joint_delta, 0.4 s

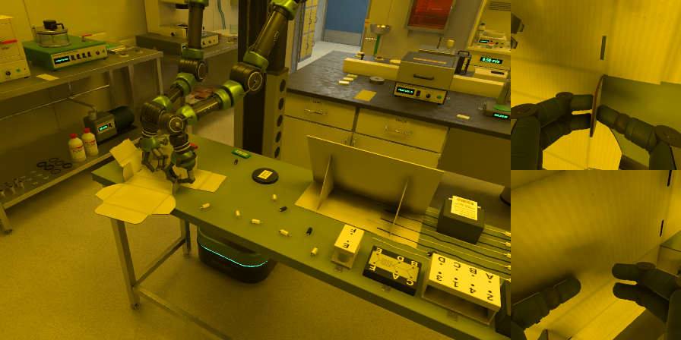R joints -12 7 75 -15 -73 -65, 551 -93 864, 28 46 -84, 1 87 49, 32, tips 0 -24 127, 12 25 130, -12 25 130. L joints -18 28 51 -19 -91 -59, 593 53 889, 6 -30 -95, -19 93 -31, 0, tips 0 8 130, 12 -9 131, -12 -9 132. Torso joints 794. Base. Camera 1391 813 1608, -75 -41 -52, -50 87 4

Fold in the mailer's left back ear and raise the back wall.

R505502475511520497524t500475508i500500500m500500500 L500500500500501501500t500490492i500507495m500507495 T499 B500500500
